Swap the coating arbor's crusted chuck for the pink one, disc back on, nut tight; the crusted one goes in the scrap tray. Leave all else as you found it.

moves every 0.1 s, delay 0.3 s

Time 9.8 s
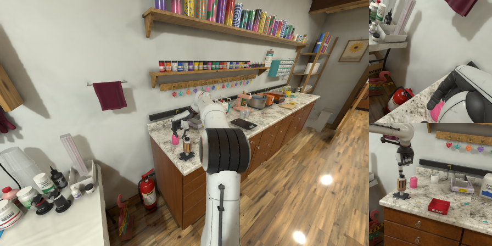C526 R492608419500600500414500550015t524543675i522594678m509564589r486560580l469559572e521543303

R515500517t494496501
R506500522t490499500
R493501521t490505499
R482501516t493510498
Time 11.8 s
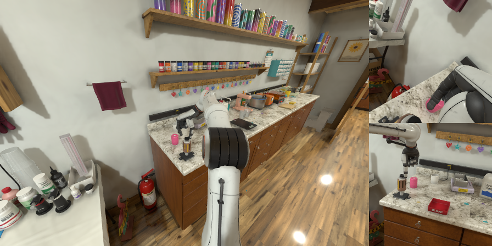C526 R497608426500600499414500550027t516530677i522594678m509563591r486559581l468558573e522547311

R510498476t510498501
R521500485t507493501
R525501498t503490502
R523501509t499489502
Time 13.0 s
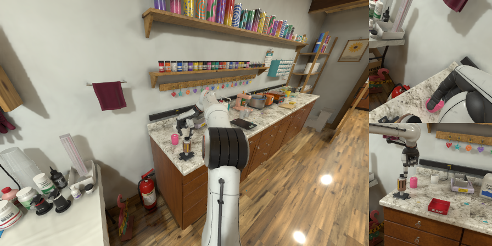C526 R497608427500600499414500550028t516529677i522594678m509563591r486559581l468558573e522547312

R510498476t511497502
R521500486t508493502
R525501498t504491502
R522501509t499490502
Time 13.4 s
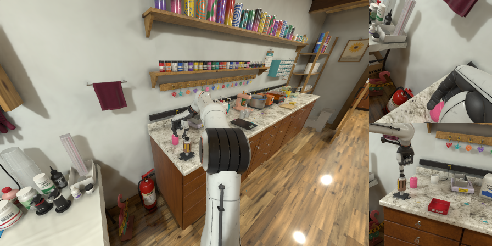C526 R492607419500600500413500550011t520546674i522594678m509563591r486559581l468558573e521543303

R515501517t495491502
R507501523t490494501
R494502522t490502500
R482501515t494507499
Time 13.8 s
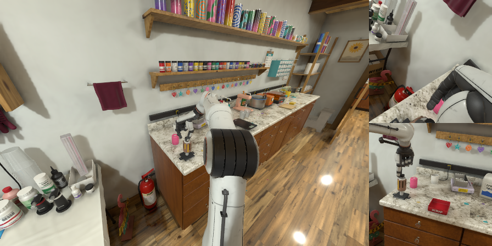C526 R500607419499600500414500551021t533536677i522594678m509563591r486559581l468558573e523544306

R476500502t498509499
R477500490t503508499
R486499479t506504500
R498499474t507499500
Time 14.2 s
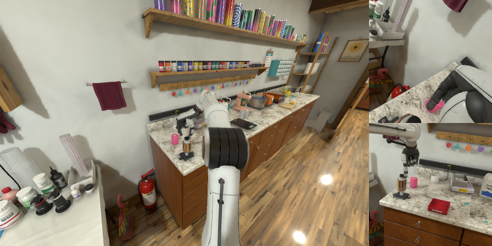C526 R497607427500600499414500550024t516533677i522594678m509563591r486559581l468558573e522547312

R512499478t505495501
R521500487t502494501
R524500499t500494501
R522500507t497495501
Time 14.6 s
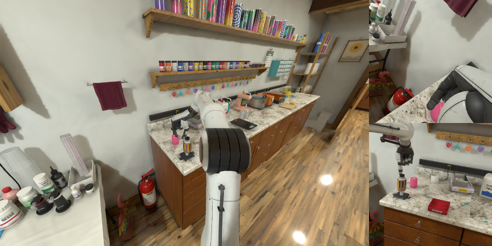C526 R492607419500600500414500550014t523543675i522594678m509563591r486559581l468558573e521543303

R518499505t495498500
R512498499t495502499
R506497496t497502499m500500501r500500501l501500501
Rt499502500i500501500m500501505r500497504l501498505
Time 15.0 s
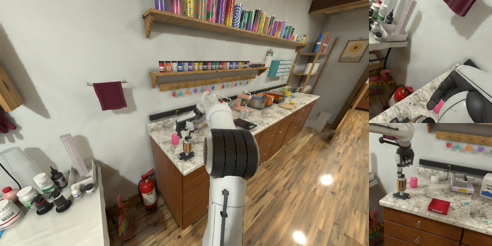C526 R500607418500600500414500551023t527534677i522594678m509563591r486559581l468558573e523543303

Rm500499506r500498509l501499504
Rm500496507
Rt499502500i499498500m499499511r500500508l501499507
Rt499504500i499496500
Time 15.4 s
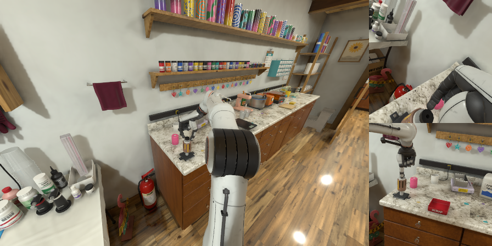C526 R503606418500600500414500551021t522537676i522595678m509563594r486557584l469557576e523543303

R501499500t500504500i500496500
Rt500504500i500495500l500500502
Rt500504500i500495500
Rt500499500i500499500
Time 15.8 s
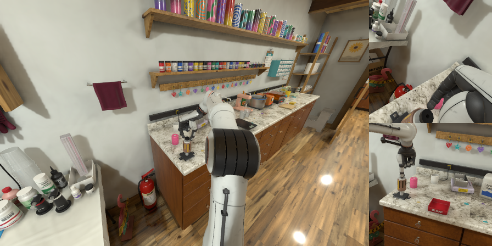C526 R503607418500600500414500551016t521540676i521593678m509561605r486557593l470556584e523543303

Rt500503499i500496498m500500499r500500499l500500499
Rt501508498i501492497m500500495r500500496l501500496
Rt501511497i501489497
Rm500500495r500500496l501501496
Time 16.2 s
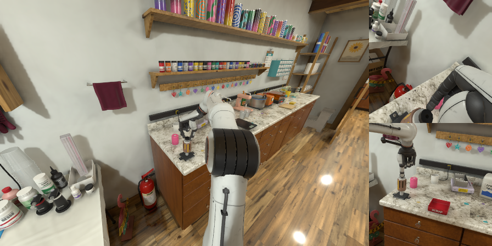C526 R503606418500600500414500551014t521541677i522591678m509562605r486557593l470556585e524543303

Rm500500496r500500496l501501496
Rm500500496r500500496
Rm500500496r500501496l500501497
Rm500500496r500501496l500501497
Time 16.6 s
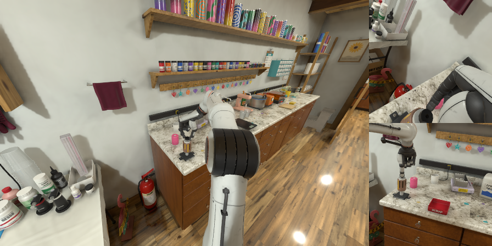C526 R503607418500600500414500551012t522543676i522590678m509563599r486557588l470557579e524543303

Rm500500496r499501496l500501497
Rm500500496r499501496l500501497
Rm500500496
R500498499m500501496r500502498l500501498
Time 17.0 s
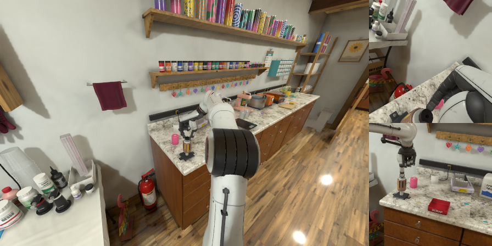C526 R503607418500600500414500551012t522543676i522590678m509563594r486558583l470558575e524543303

R500491499
R500483499
R503481500r499502499
R507486504
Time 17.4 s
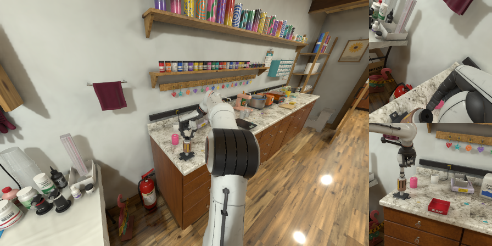C526 R503605418500600500414500551012t522543676i522590678m509564589r486559580l469559573e524543303

R513496509
R519506512
R522516514
R521524514
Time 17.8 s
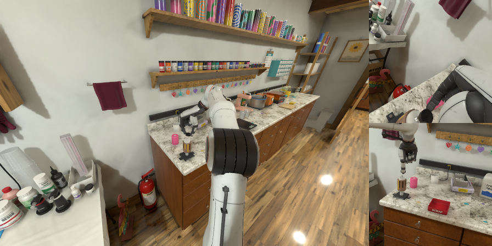C526 R505599419500600500414500550013t522543676i522590678m509564589r485561579l469559572e524544304

R520534513
R519541513
R519543512
R517542511
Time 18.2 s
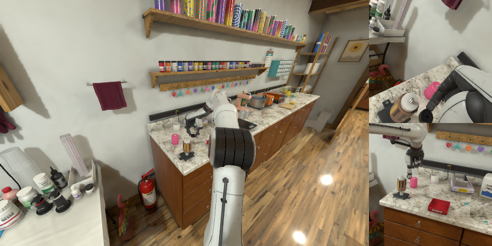C526 R516610426500600500414500550013t522543676i522590678m509564589r485561579l469559572e528548313

R515539510
R514536508
R509529504
R504523501
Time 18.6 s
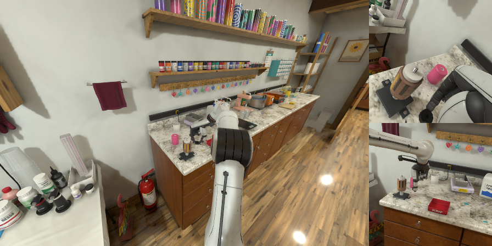C526 R523629432500600499414500550013t522543676i522590678m509564589r485561579l469559572e531553321

R501514500
R500507499
R500502499
hold
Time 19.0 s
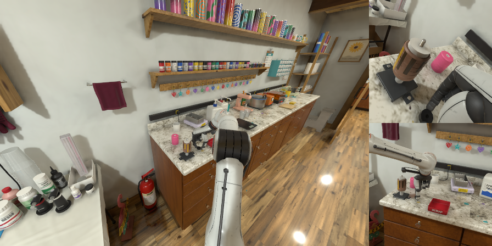C526 R526640434500600499414500551013t522543676i522590678m509564589r485561579l469559572e533556323

hold
R500499498
Rt500507498i501492498
Rt500502499i500497499
R500500499t500499500i500501500
Rt500499500i500502500
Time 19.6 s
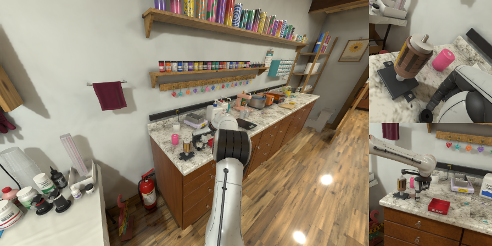C526 R526641434500600500414500551013t521543676i522590678m509564589r485561579l469559572e533556324

R500498499t500499500i500502500
Rt500498500i500502500
R499496499t500494500i500505500m500499502r500499502l500499502
R499490499t500488500i500511500m500500503r501496504
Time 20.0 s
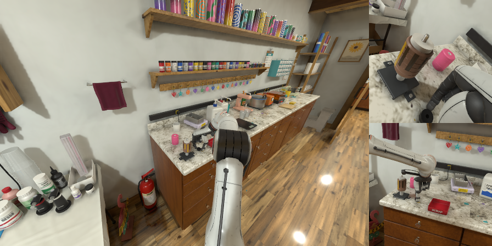C526 R526641434500600500414500551016t521541676i521593678m509564589r485561579l469559572e533556324

R499482498t500487500i500513500m500497510r500498508l501497507
R497472496m500499512r500499506l501499504
R493464494m500499510r500500504l501498508
R486458490m500501506r500500503l501499506
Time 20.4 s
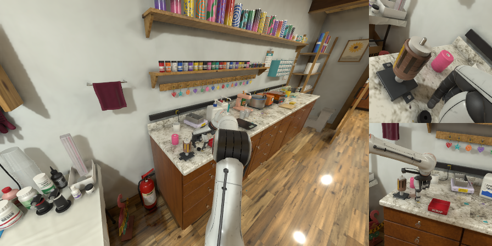C526 R526637434500600500414500551031t521530676i521603678m509562593r486557584l469557575e533555323

R481456485t500499501r500500503l501498504
R478456483m500500502r500500503l501500502
R479459484r500500503
R481467486r500500503
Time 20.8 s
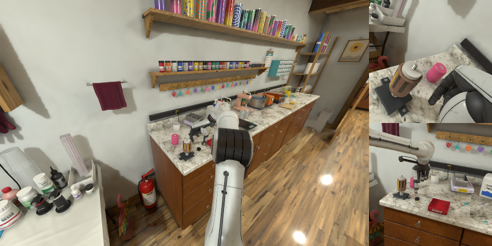C526 R520620430500600500414500551037t521526676i521607678m509562604r486558590l470555583e530551317

R482474486
R481484485
R479492484
R482497486
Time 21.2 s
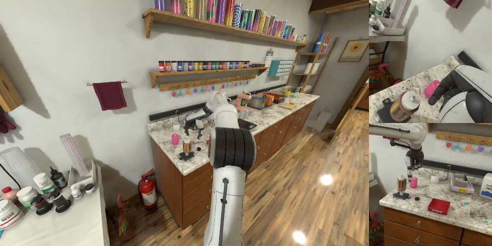C526 R512606424500600500414500551038t521525677i521607678m509561605r486557593l470556584e526546309

R486498489
R494499494
hold
hold
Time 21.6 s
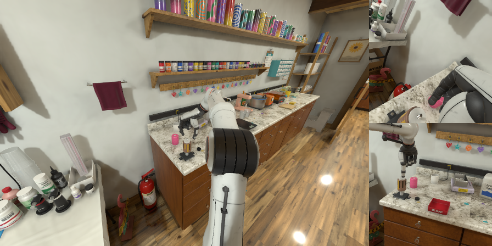C526 R504604418500600500414500551038t521525677i521607678m509561605r486557593l470556584e524543303

R500506499t500504500i500498500
R500513499t500506500i500496500
R500515499t500506500i500496500
R500513499t500506500i500496500
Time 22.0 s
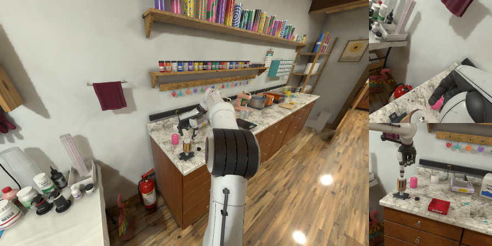C526 R503605418500600500414500551037t521526677i521607678m509561605r486557593l470556584e523543303

R500510499t500505500i500496500
R500508499t500505500i500496500
R500504499t500505500i499496500
Rt500505500i499496500
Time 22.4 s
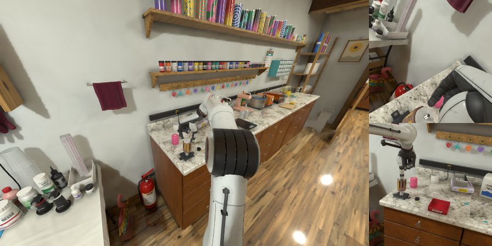C526 R503611418500600500414500551027t521534677i522602678m509561605r486557593l470556584e524543303

Rt500501499i500499500
Rt501504498i501496499m500500499r500500499l500500499
Rt501506498i501494499m500500496r500500496l500501497
Rm500499495l501500496
Rm500500495r500500496l501501496
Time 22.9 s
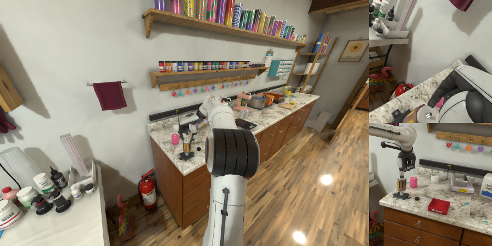C526 R503612418500600500414500551023t521536677i521600678m509561605r486557593l470556584e523543303

Rm500500496r500501496l500501497
R500498499m500501497l500501497
R500491499m500501497r499501497
R500483499
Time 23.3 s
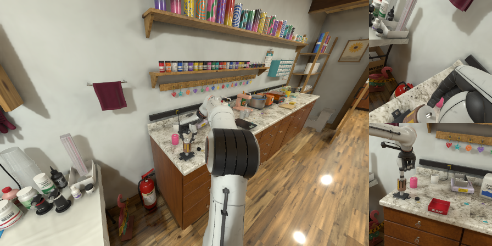C526 R503612418500600500414500551022t521537676i522598678m509561599r486557588l470556580e523543303

R500476499t501507499i501495499m500501498r500501498l500500498
R502475501t501508499i501494499m500501497r500501497l500501498
R508483505t501509498i501492498m500501496l500501497
R515493510t501509498i501491498m500501496r500501497
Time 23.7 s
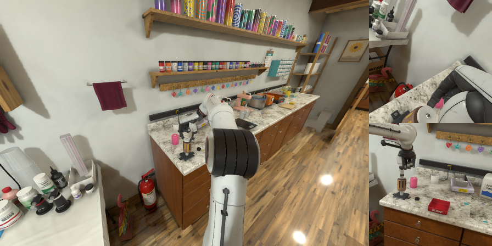C526 R503609418500600500414500551021t521537676i522598678m509562596r486558585l470557578e523543303

R521506514m500500497r500501497l500501498
R525517517
R526529517m500500498r499502498l500501498
R524537515
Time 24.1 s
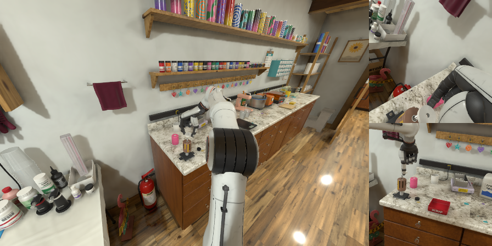C526 R508602421500600500414500551021t521538676i522598678m509564591r486559582l469558574e525545308

R522542514
R520541513
R517540511
R514537508
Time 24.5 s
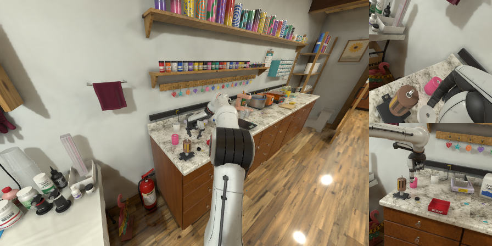C526 R519616429500600499414500550021t521538676i522598678m509564589r485561579l468560572e530551317

R508531504
R504523501
R501513500
R500508499
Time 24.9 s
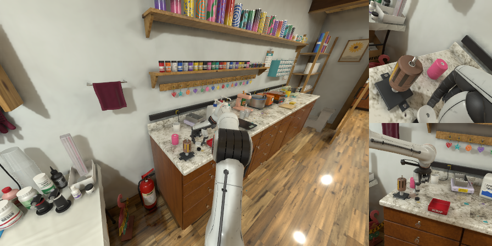C526 R526633433500600499414500550021t521538676i522598678m509564589r485561579l468560572e533555323

R500503498
hold
hold
hold
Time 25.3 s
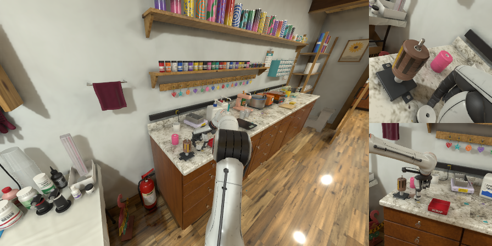C526 R526639434500600499414500551021t521538676i522598678m509564589r485561579l468560572e533556324

R499499499
hold
hold
R499499498
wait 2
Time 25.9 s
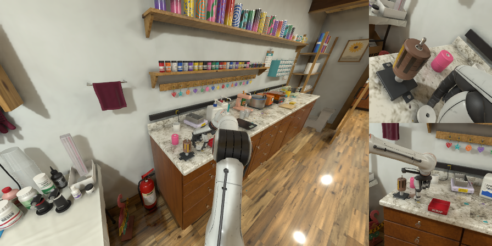C526 R526639434500600500414500551021t521538676i522598678m509564589r485561579l468560572e533556323

hold
Rt500505499i500496499
Rt500501500i500499500
Rt500499500i500501500
Rt500498500i500501500
R500498499t500498500i500502500
R500496499t500497500i500503500
R500489499t500490500i500509500m500499506r500497504l501497503
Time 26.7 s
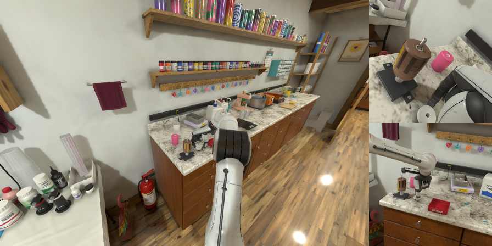C526 R526639434500600500414500551024t521536676i522600678m509564589r485561579l468560572e533556323

R499481499t501484500i500514500m500499508r500498504l501498504
R496472496i500510500m500499508r500497509l501497508
R491465492t500492500m499500509r500500506l501500505
R484459488m499500508r500499504l501500503
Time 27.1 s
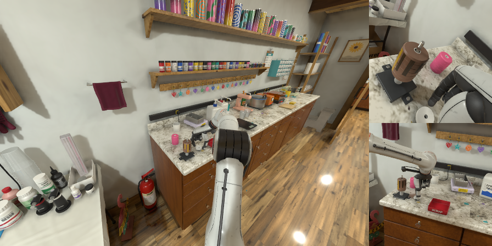C526 R526636434500600500414500551033t521530676i522606678m509563592r485559582l469558574e533555323

R478458484m500500506r500500503l501500502
R472458480r500500503l500500502
R471462477r500500503l500500502
R472472478r500500503l501500502
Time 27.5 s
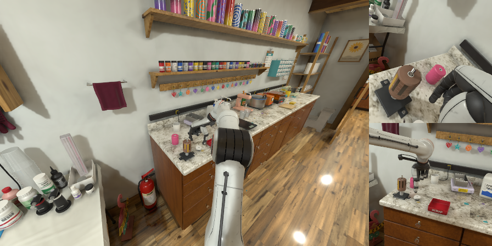C526 R519619429500600500414500551048t521519676i522614678m509562604r486558589l469556580e529550316

R474482480l501500502
R479491484r500499502
R486495489l501499501
R494498494
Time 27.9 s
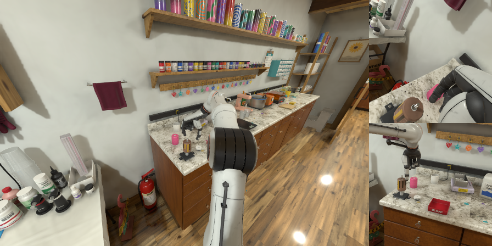C526 R507606420500600500414500551048t521519676i522614678m509562605r486558593l470556583e525544306

R498499498
hold
hold
hold
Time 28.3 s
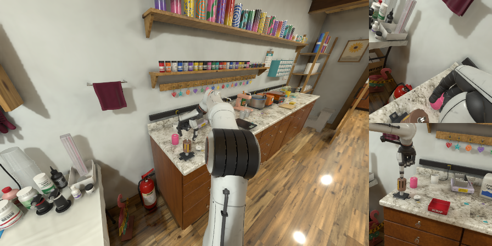C526 R503605418500600500414500551048t521519676i522614678m509562605r486557594l470555584e523543303

hold
R501499499
hold
R501500499
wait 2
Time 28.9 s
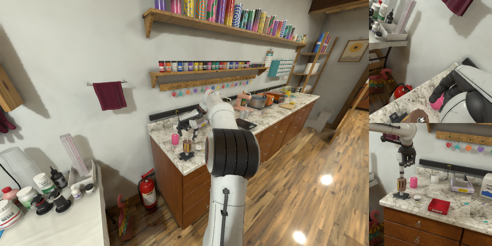C526 R503605418500600500414500551048t521519676i522614678m509562605r486557594l470555584e523543303

hold
R500507498t500506500i499495500
R500515498
R500517499i500495500
R500515499t500504500i500495500
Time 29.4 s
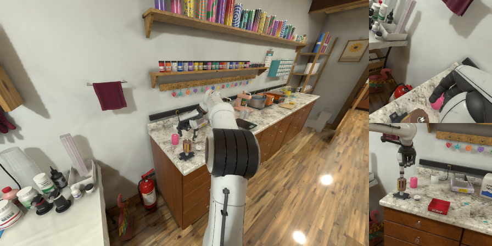C526 R503605418500600500414500551048t521519676i522614678m509562605r486557594l470555584e523543303

R501515499t500504500i500495500
R501514499t500504500i500495500
R500510499t500504500i500495500
R500508499t500504500i500495500
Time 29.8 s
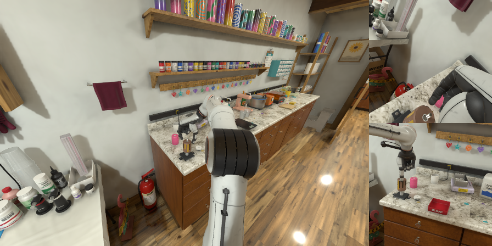C526 R503612418500600500414500551039t521525676i521607678m509562605r486557594l470555584e523543303

R500504499t500504500i500501500
Rt500502500i500497500
Rt501507499i501491499m500500498r500501497l500501498
Rt501512498i502485497m500499495r500500496l501500496
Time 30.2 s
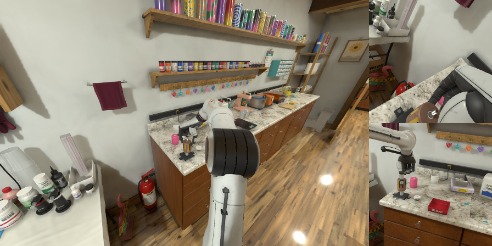C526 R503618418500600500414500551032t521530676i521603678m509562605r486557594l470555584e524543304

Rt501514498i502484497r500500496l501501496
Rt502515498i502484497m500500495r500500496l501501496
R501498498t502515497m500500495r500500496l501501496
R501491498r500501496
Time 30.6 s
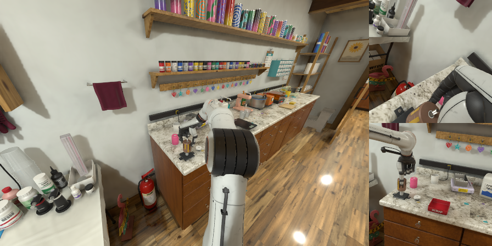C526 R503618418500600500414500551029t521531676i521602678m509562602r486557591l470556581e524543303

R500481499m500500496r500501496l500501497
R500468499m500500496r500501496l500501497
R500460499
R500456499m500501496r500501496l500501497
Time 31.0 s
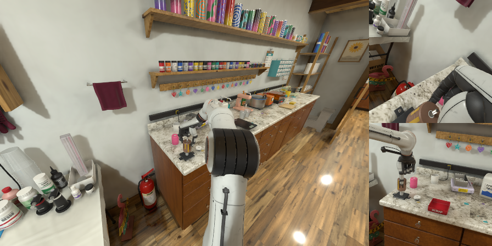C526 R503616417500600500414500551029t521532676i521602678m509561596r486557586l470557577e524543303

R500456499
R502462500500503500500
R505473502500506500500m500502499r499502499l500501499
R512485506499507500500
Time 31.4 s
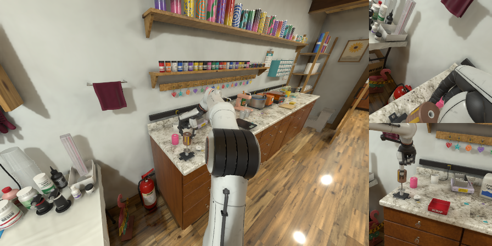C526 R503601418500600500414500551029t521531676i522602678m509562592r486558582l470558574e523543303

R520496510499508500500
R530507515500510500500
R537514519501512500500
R540520521501513500500
